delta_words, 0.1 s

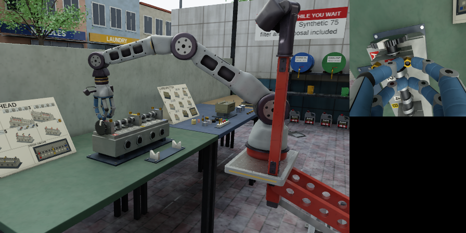R -315 244 1170, 5 100 5, -75 0 66, 9, tips 18 -12 147, 18 12 146, -18 6 144, -18 -7 144. Base. Camera 441, 0 20 98, 100 -2 0

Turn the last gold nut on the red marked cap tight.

R right 5 near 7 cw 30 close 9t500507497i500491497m500497499r500503499 B500500500
